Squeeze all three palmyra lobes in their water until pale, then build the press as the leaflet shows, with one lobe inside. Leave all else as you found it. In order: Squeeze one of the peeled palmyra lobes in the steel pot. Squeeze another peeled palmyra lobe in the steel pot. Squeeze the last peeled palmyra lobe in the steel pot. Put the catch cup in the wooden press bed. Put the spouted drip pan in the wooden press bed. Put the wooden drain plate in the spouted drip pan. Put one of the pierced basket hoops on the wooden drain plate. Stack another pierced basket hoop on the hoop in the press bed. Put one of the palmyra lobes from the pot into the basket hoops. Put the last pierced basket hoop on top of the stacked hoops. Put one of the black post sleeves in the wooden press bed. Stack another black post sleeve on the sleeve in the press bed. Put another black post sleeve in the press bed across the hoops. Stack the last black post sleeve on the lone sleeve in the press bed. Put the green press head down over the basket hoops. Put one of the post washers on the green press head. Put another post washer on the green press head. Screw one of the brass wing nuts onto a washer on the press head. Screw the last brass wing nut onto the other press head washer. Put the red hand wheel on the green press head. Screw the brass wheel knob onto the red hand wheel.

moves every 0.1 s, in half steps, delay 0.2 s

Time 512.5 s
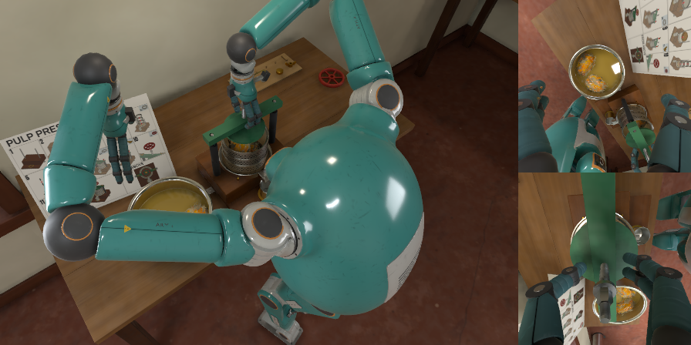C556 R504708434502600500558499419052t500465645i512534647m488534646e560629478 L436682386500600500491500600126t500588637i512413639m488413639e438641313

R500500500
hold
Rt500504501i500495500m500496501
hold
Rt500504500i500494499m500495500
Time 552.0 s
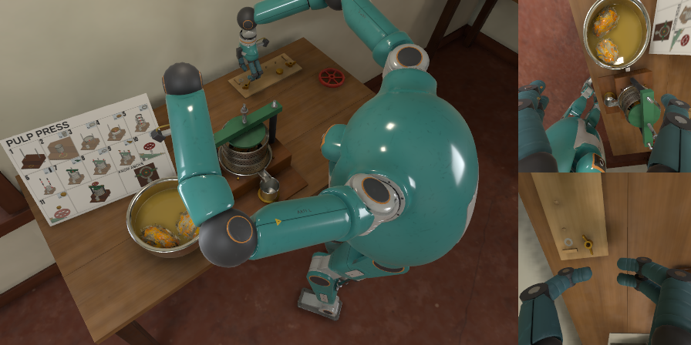C556 R506751528501600499555499417032t500475629i512524630m488524630e575666519 L477682380500600500464500593126t500588637i512413639m488413639e499641310

R495520519501502502500
R497506506
hold
hold
R499526503
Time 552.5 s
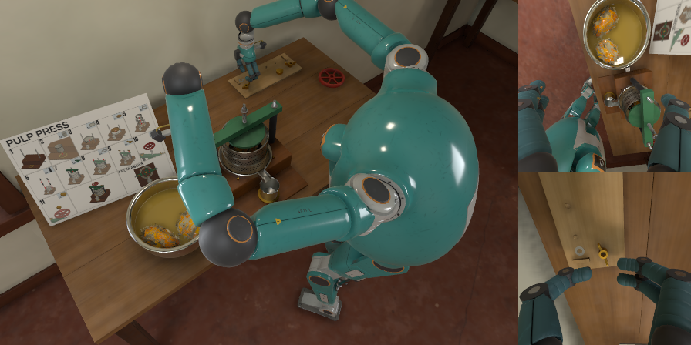C556 R504757533500600499555499416032t500475629i512524630m488524630e572671519 L477682380500600500464500593126t500588637i512413639m488413639e499641310

R497552506503498501500
R499562505
R499552503
R501540502e489522493
R500530500e489514493
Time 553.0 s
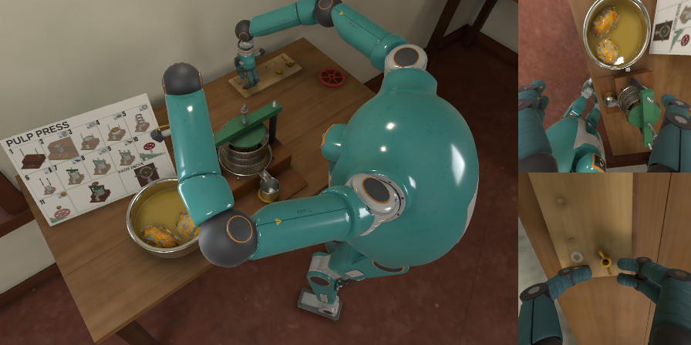C556 R504768534500600501555500417032t500475629i512524630m488524630e570678517 L477682380500600500464500593126t500588637i512413639m488413639e499641310

R498516501
hold
R500500500
hold
Rt500505500i500496500m500496500
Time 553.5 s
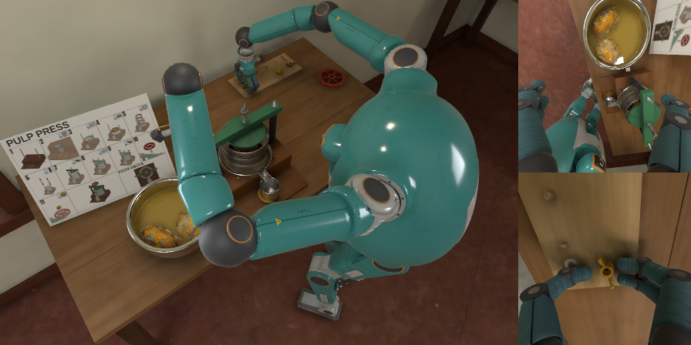C556 R504772534500600501555500417032t500475629i512524630m488524630e568680516 L477682380500600500464500593126t500588637i512413639m488413639e499641310

Ri500495500m500495500
Rt500505500
Rt500503500i500495500m500495500
Ri500495500m500495500
Rt500502500i500495500
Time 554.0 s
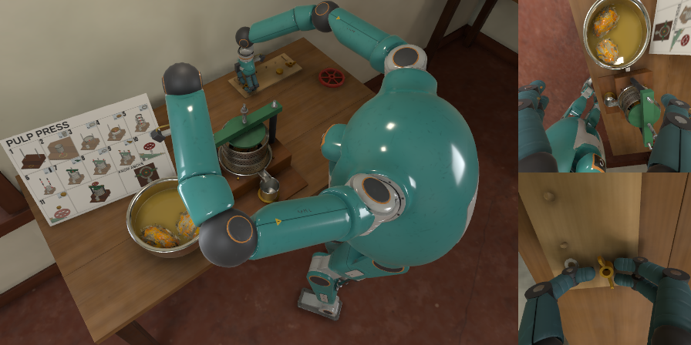C556 R504772534500600501555501417022t500480629i512519630m488519630e569680516 L477682380500600500464500593126t500588637i512413639m488413639e499641310

Rt500503500i500495500m500495500
Rt500504500i500495500m500495500
Rt500504500i500495500m500495500
Rt500504500i500495500m500495500
Rt500499500i500499500m500500499
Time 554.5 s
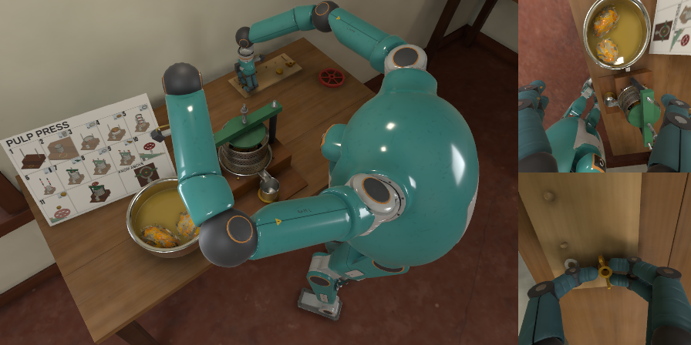C556 R504772534500600501555501417011t500484630i512512631m488512630e569680516 L477682380500600500464500593126t500588637i512413639m488413639e499641310

Rt500501498i500499499m500499499
Rt500503497i500498498m500498498
hold
Rt500504499i500497499m500497499
hold
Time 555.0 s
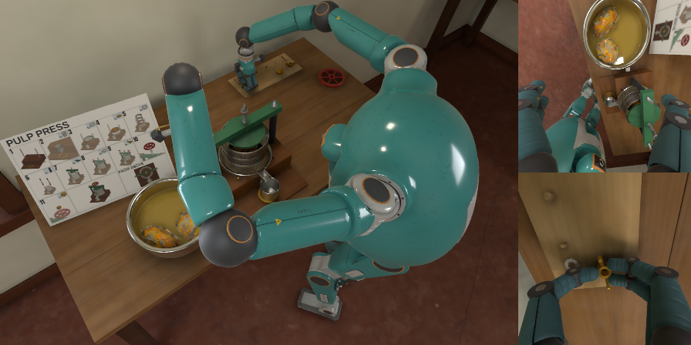C556 R504772534500600501555501417010t500484629i512511630m488511630e569680516 L477682380500600500464500593126t500588637i512413639m488413639e499641310

hold
R501496497
R504494491
R510494478
R516496468
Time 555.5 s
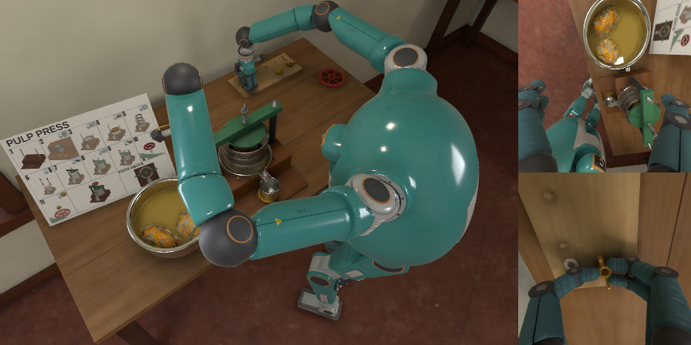C556 R504772533500600501555500417010t500485629i512511631m488512631e569679517 L477682380500600500464500593126t500588637i512413639m488413639e499641310

R515500473
R507504484
hold
R500504500
Ri500496498
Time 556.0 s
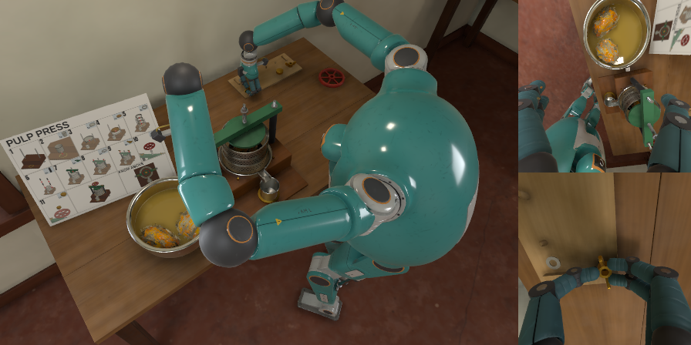C556 R507772527500600501555501417010t500485629i512511631m488512631e572677518 L477682380500600500464500593126t500588637i512413639m488413639e499641310

hold
hold
Rt500502499i500498499m500498499
Rt500500499i500500501m500500501
Rt500498500i500502500m500502500
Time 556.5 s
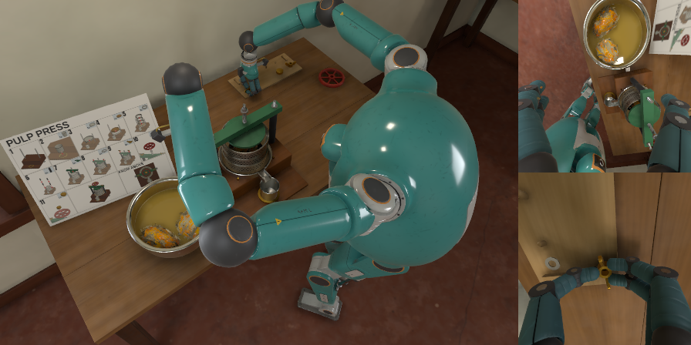C556 R507772528500600500555500417010t500485629i512511631m488511631e572677518 L477682380500600500464500593126t500588637i512413639m488413639e499641310

Rt500497500i500503500m500503500
Rt500496500i500505499m500504499
Rt500492501i500510500m500509500
Rt500494500i500510500m500509500
Ri500507500
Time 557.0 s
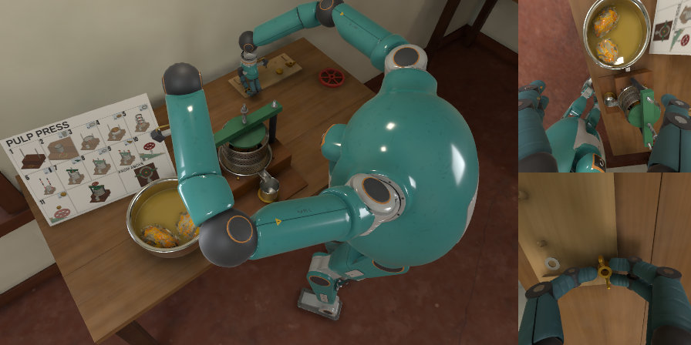C556 R507772528500600500555500417019t500480629i512516631m488516630e572677518 L477682380500600500464500593126t500588637i512413639m488413639e499641310

hold
hold
hold
hold
hold
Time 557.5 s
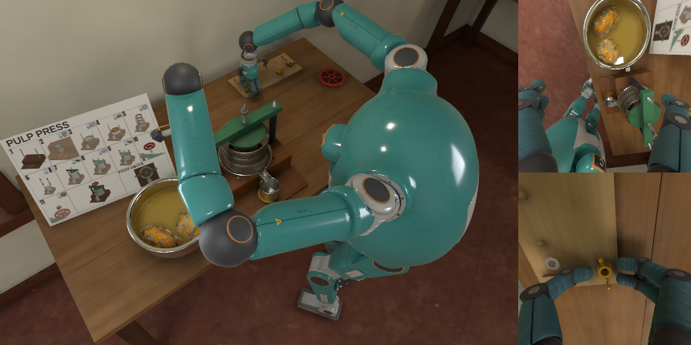C556 R507772528500600500555500417030t500476629i512523631m488523631e572677518 L477682380500600500464500593126t500588637i512413639m488413639e499641310

R500498500
R500492500
R500480500
R499468503
R496458509
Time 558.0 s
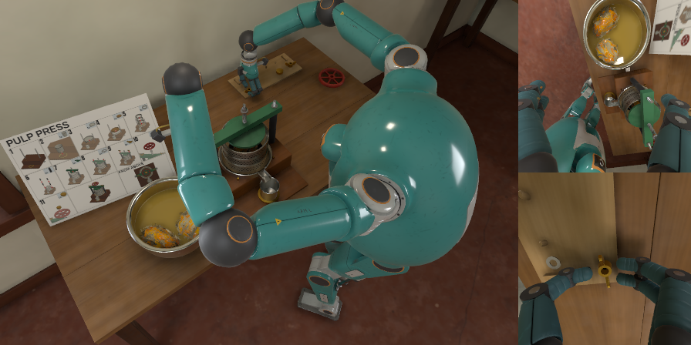C556 R507770528500600501555500417030t500476629i512523631m488523631e572676519 L477682380500600500464500593126t500588637i512413639m488413639e499641310

R486458529500492500500
R472466555497478499500
R468482569497468499500
R471496570500466500500
R480502550500474500500
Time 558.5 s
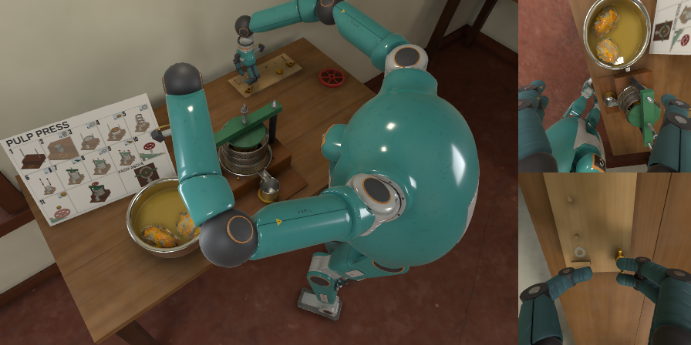C556 R502761538500600499566499425030t500476629i512523631m488523631e569677516 L477682379500600500464500593126t500588637i512413639m488413639e499641310

R492502523500488500500
R500500507
hold
hold
hold
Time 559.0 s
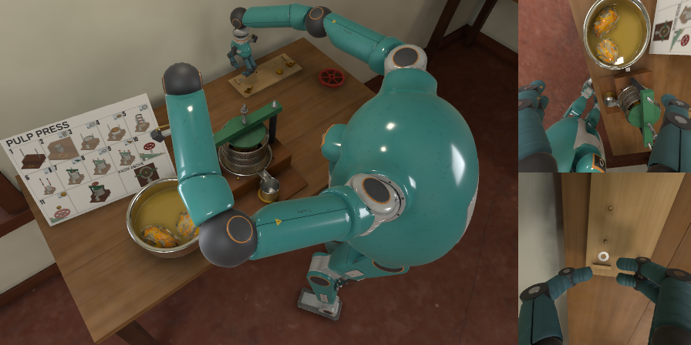C556 R499761545500600499575499433030t500476629i512523631m488523631e563682512 L477682380500600500464500593126t500588637i512413639m488413639e499641310

R498524501
R497546502503500501500
R498550501
R498538501
R500528500
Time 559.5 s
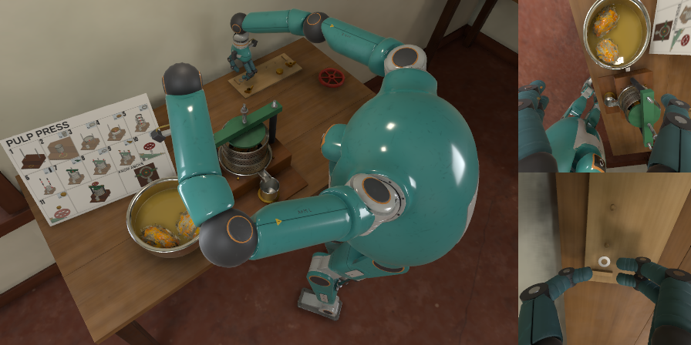C556 R499768545500600501575500433030t500476629i512523631m488523631e561688509 L477682380500600500464500593126t500588637i512413639m488413639e499641310

R500524500
R500512500
hold
R501500502
hold
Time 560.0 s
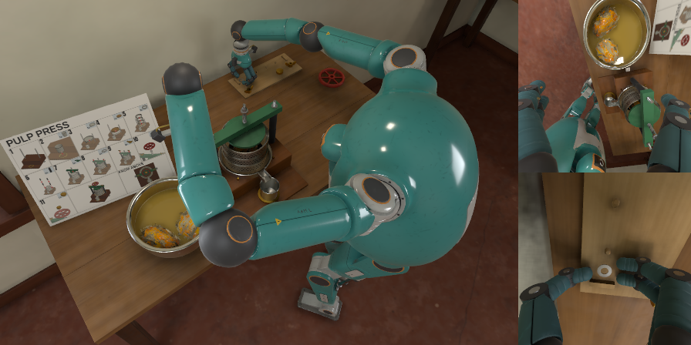C556 R499773545500600501575501433030t500476629i512523631m488523631e559692507 L477682380500600500464500593126t500588637i512413639m488413639e499641310

hold
hold
hold
R500502500
hold
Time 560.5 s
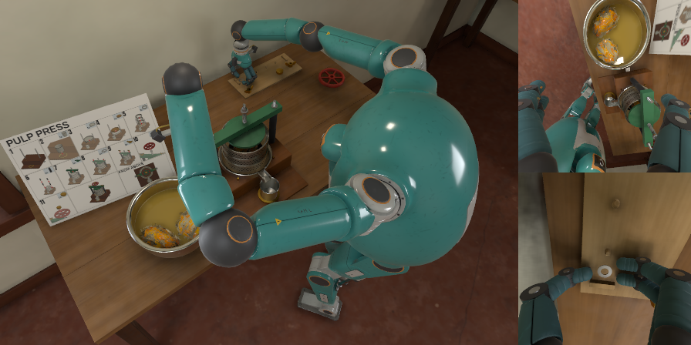C556 R499773545500600501575501433030t500476629i512523631m488523631e559692507 L477682380500600500464500593126t500588637i512413639m488413639e499641310

R500504500
hold
hold
hold
Rt500507500i500495500m500495500
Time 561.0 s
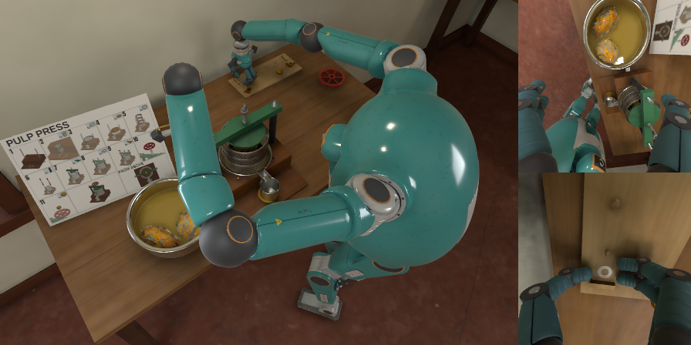C556 R499773545500600501575501433030t500476629i512523630m488523630e559692506 L477682379500600500464500593126t500588637i512413639m488413639e499641310

hold
hold
Ri500495500m500495500
Rm500496500
Rt500497500i500496500m500496500
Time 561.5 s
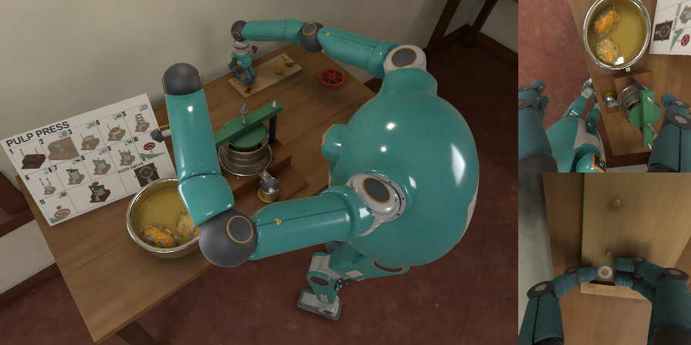C556 R499774545500600501575501433019t500482629i512518630m488518630e559692506 L477682379500600500464500593126t500588637i512413639m488413639e499641310

Ri500496500m500496500
Ri500496501m500496501
Ri500496501m500496501
Ri500496501m500496501
Ri500495500m500495500
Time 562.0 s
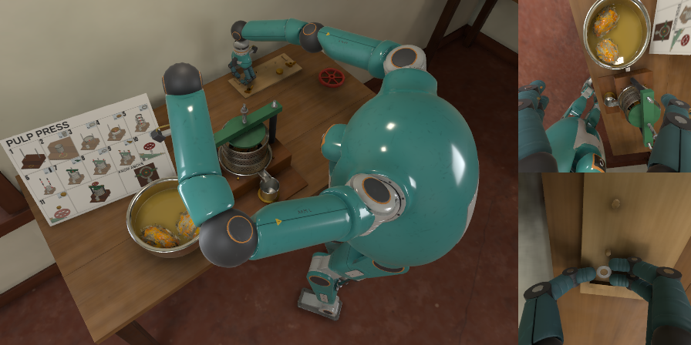C556 R499774545500600501575501433015t500480629i512512630m488512630e559692506 L477682379500600500464500593126t500588637i512413639m488413639e499641310

R500502500i500495500m500495500
Ri500495500m500495500
Rt500503500i500501500m500500501
Rt500506499i500499499m500499499
Ri500499499m500499499
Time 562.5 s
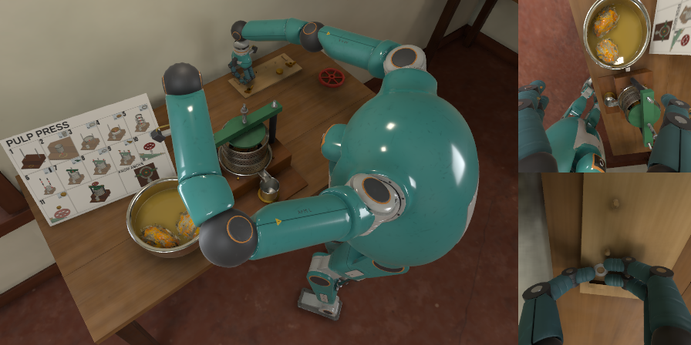C556 R499774545500600501575501433010t500480629i512506630m488506630e559692507 L477682379500600500464500593126t500588637i512413639m488413639e499641310

R500502500t500506499i500497499m500497499
Rm500497498
Ri500496498
Rm500496498
hold
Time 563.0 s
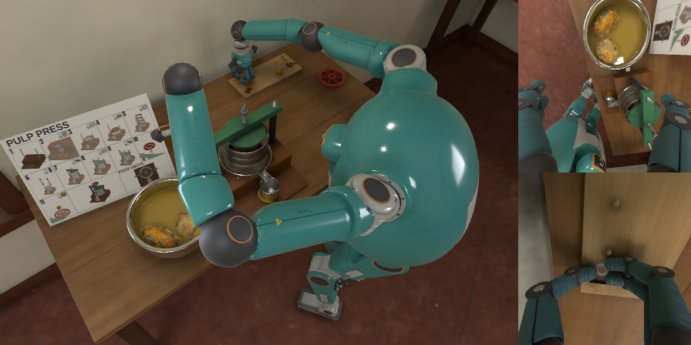C556 R499773545500600501575501433009t500482630i512508631m488508631e559692507 L477682379500600500464500593126t500588637i512413639m488413639e499641310

hold
R499476498 L485492486
R497450495 L467484466
R490434487500510500500 L449482446
R485438469500524500500 L435486431
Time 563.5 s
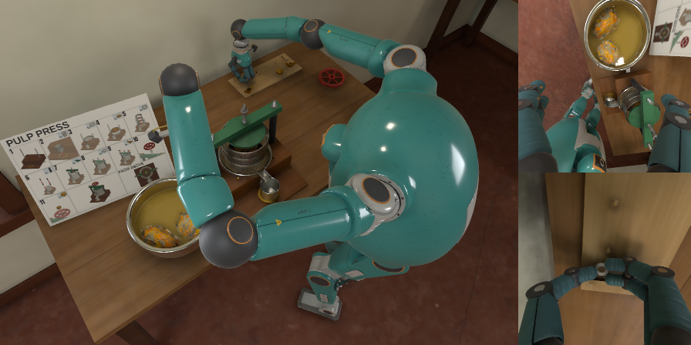C556 R499768545500600501575501433009t500482631i512508631m488507631e561688510 L473680376500600500464500593126t500588637i512413639m488413639e499641308

R474436455497536499500 L425492421
R469434446497542499500 L423496422500500500500
R468432440499544498500e490448494 L430500430
R468432440500546500500e488448491 L440500440
R468432440500548500500e484456484 L455502454
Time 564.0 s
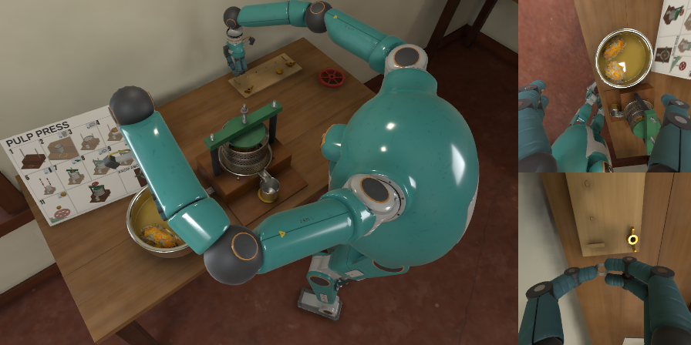C556 R492751533500600500550500413009t500482631i512508631m488507631e562675511 L454678357500600501464500593126t500588637i512413639m488413639e501644303

R468430440497546499500e481460479 L469500470
R467434438497546499500 L484502484
R468436440499546498500 L494500494
R469432437499546498500
R470434436497546499500t500505496m500497498
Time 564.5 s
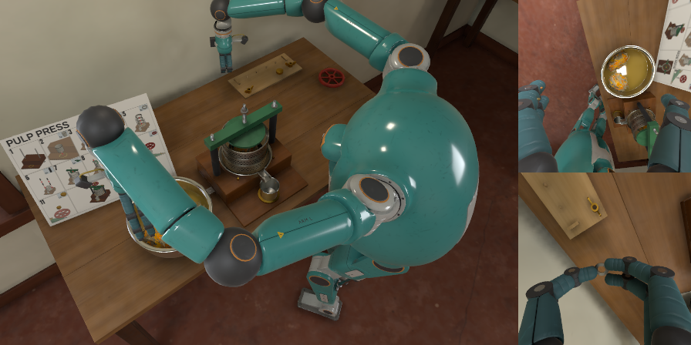C556 R484733517500600500509500400009t500482631i512508631m488507631e557664506 L447678350500600500464500593126t500588637i512413639m488413639e501645303

R475440432497546499500
R480444424500548500500e486460471
R486448418500554500500e487456473
R491454415499560498500e491460473
R498464411498564497500
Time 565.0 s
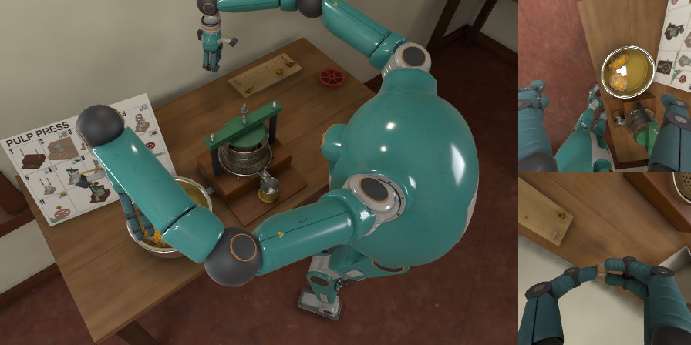C556 R477716497499600500464499407009t500481630i512508631m488507631e552654498 L447678350500600500464500593126t500588637i512413639m488413639e501645303

R501468409499564498500
R506474406499564498500
R511480406499562498500
R513480405499562498500e497464470 L500502500
R512482408499560498500e493464463
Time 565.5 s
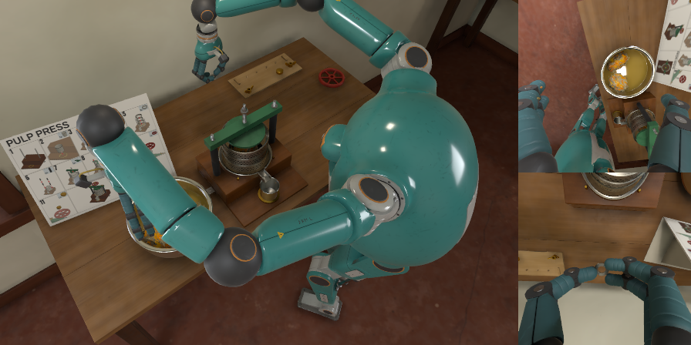C556 R478709473500600499419499442009t500481630i512508631m488507631e551645492 L447678350500600500464500593126t500588637i512413639m488413639e500645303

R511480406499560498500e491468459
R513482405499560498500e490472458
R513482405499560498500e489472453
R511480406499560498500e492472449
R512480408499560498500i500497499e491472443
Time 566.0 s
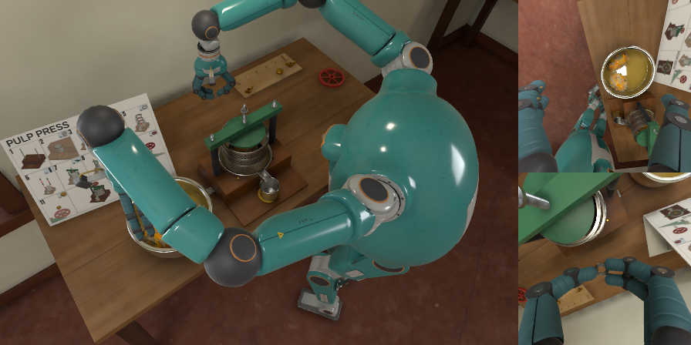C556 R482704448500600499400500493009t500481630i512508631m488507631e549636480 L447678350500600500464500593126t500588637i512413639m488413639e501645303

R512482412499556498500
R509486431499544498500
R506492450499532498500
R503494473500518500500
hold
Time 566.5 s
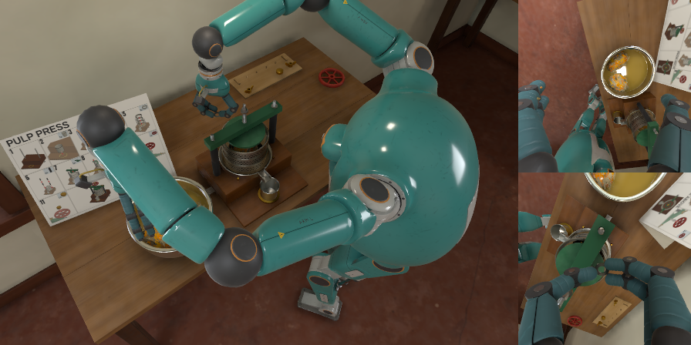C556 R484700427501600499407501537009t500482630i512508631m488508631e547631468 L447678350500600500464500593126t500588637i512413639m488413639e501645303

hold
hold
R490510483
R481520467
R480526465
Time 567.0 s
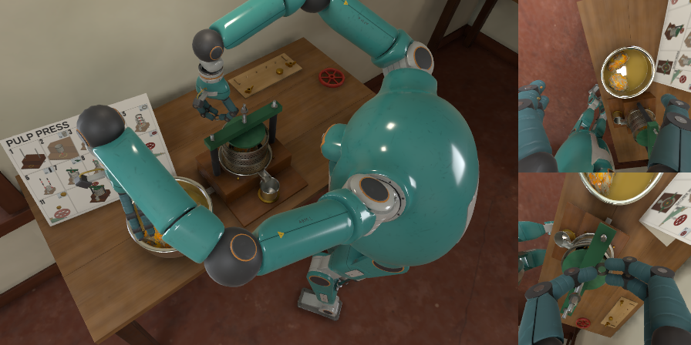C556 R484700425500600499408501540009t500482630i512508631m488508631e546632466 L447678350500600500464500593126t500588637i512413639m488413639e501645303

R485526474501500502500
R492526486
R497526495
R499518498
hold
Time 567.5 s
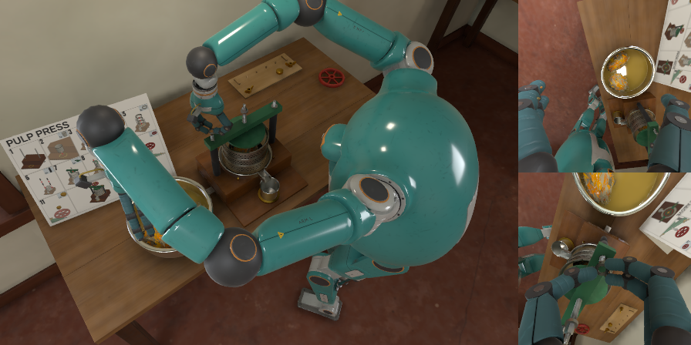C556 R480707419500600499408500540009t500482630i512508631m488508631e542637460 L447678350500600500464500593126t500588637i512413639m488413639e501645303

hold
hold
hold
R500502500
hold
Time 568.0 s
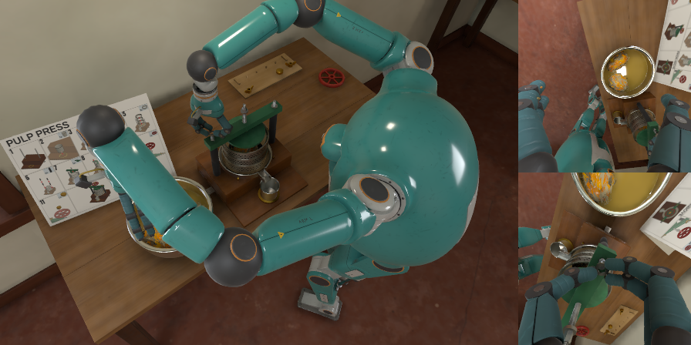C556 R480708419500600499408500540009t500482630i512508631m488508631e542637461 L447678350500600500464500593126t500588637i512413639m488413639e501645303

R502504499
R502506499
R500506500
R498506501
hold
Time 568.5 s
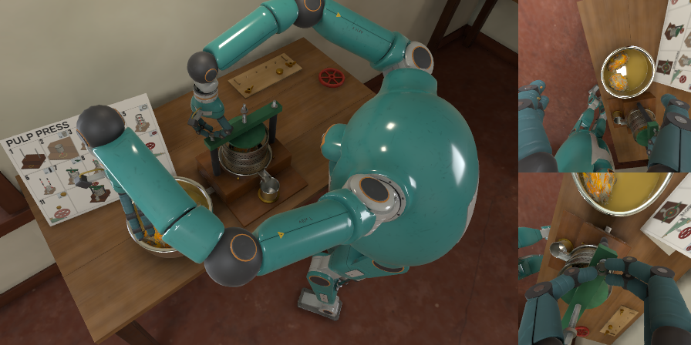C556 R481709419500600499408500540009t500482630i512508631m488508631e542637461 L447678350500600500464500593126t500588637i512413639m488413639e501645303

R500502500
hold
hold
R500508500e497500495
R500518500e498502497
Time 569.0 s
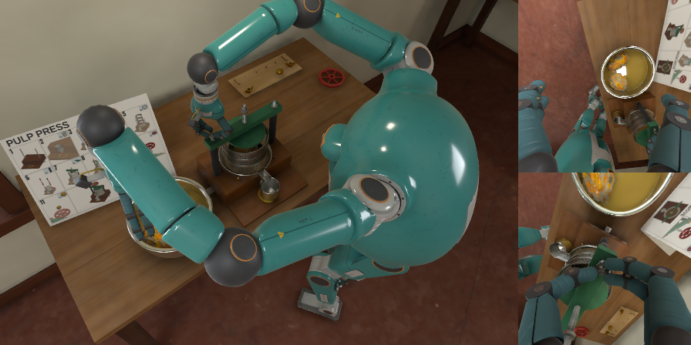C556 R480709419500600499408500540009t500482630i512508631m488508631e542638461 L447678350500600500464500593126t500588637i512413639m488413639e501645303

R500522500
R500520500
hold
R500504500502502499500
hold
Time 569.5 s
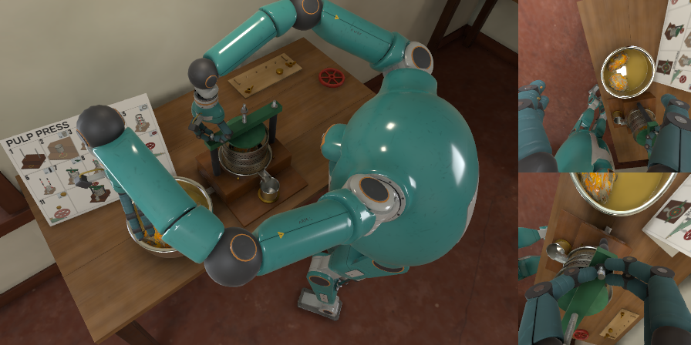C556 R480714419500600499408500540009t500482630i512508631m488508631e541639460 L447678350500600500464500593126t500588637i512413639m488413639e501645303

R500500500500500500500
Rt500504498m500498499
Rt500501500i500499500m500499500
Rt500499500i500501500m500501500
Rt500498500i500502500m500502500
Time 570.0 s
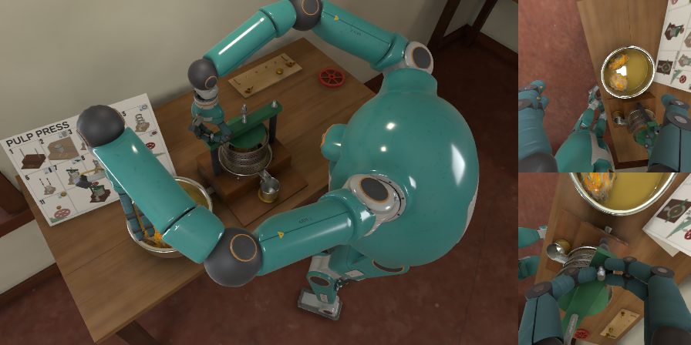C556 R480714419500600500408500540009t500482630i512508631m488508631e541639460 L447678350500600500464500593126t500588637i512413639m488413639e501645303

Rt500496500i500504500m500504500
Rt500492500i500512500m500513500
Rt500494500i500512499m500513499
Rt500498499
Rt500501500m500505500
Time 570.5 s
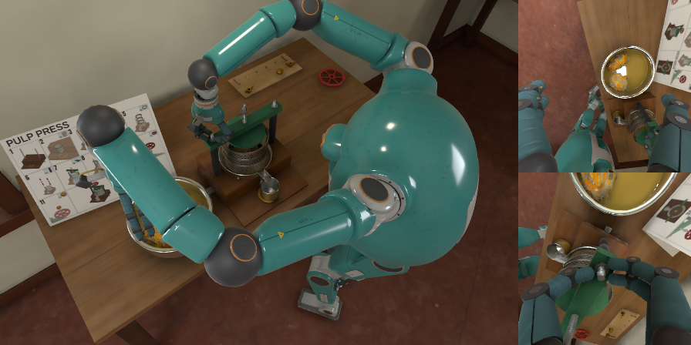C556 R480714419500600500408500540025t500475630i512517631m488517631e541639460 L447678350500600500464500593126t500588637i512413639m488413639e501645303

Rt500502500
hold
hold
hold
R500498500
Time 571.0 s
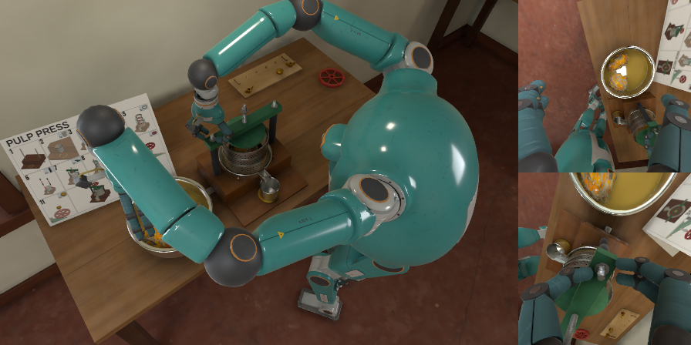C556 R480714419500600500408500540028t500477630i512522630m488522631e541639460 L447678350500600500464500593126t500588637i512413639m488413639e501645303

R500496500
R500480500
R500462500
R500448500
R502444499
